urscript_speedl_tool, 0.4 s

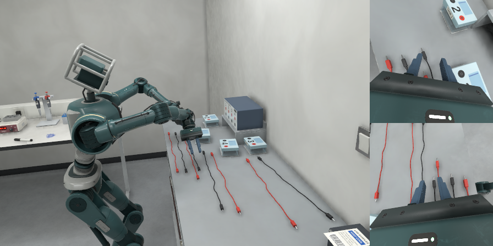R 13 665 1397, 20 71 -68, -97 4 -23, 30. L -41 682 1851, 32 71 62, 90 -3 -43, 45. Base. Camera 765, -2 34 94, 100 6 0

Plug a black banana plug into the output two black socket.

speedl(in_tool([-0.086, -0.002, 0.066, -0.23, 0.00, 0.07]), a=5) # right
rq_move(185) # right
speedl(in_tool([-0.039, -0.011, 0.054, 0.10, 0.02, -0.03]), a=5) # left
rq_move(150) # left
set_base([0.000, 0.000, 0.000])
